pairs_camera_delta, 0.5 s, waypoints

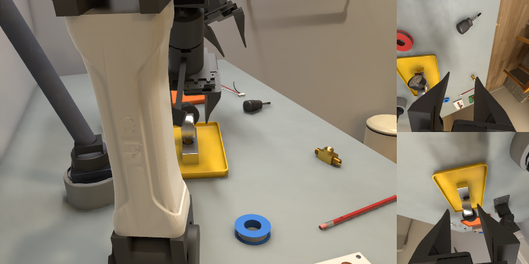R -15 -24 637, 1 59 81, -100 6 -3, 56. L 82 -199 850, 39 91 15, 91 -35 -23, 52. Camera 351, -4 -91 -41

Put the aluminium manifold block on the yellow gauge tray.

R: position x=+0 y=-6 z=-9 rotation rx=-0.2 ry=+0.0 rz=+0.0 | L: position x=+0 y=+0 z=+0
